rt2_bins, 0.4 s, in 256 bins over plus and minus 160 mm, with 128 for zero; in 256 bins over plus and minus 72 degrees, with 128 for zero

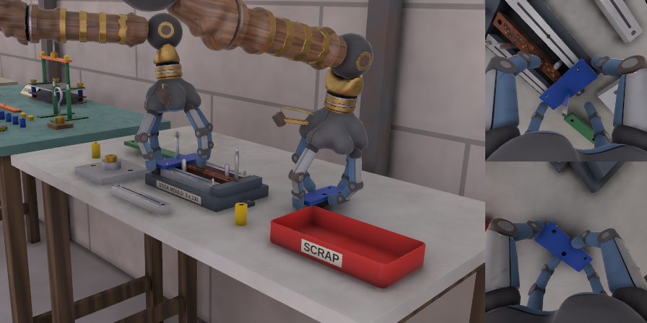R 690 -336 29, 1 17 -99, 100 0 1, 119, tips 0 -68 179, 28 0 171, 0 70 179, -30 0 171. L 578 -15 54, 0 -18 -98, -100 -1 0, 133, tips 0 76 179, 76 0 179, 0 -77 179, -77 0 179. Camera -178 -999 392, 67 69 -27, 72 -69 2

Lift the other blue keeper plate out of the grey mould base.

0 128 128 127 128 128 128 93 128 114 130 131 128 128 129 146 130 124 128 129 128 128 126 128 128 128 94 128 128 128 116 128 128 128 128 128 140 128 128
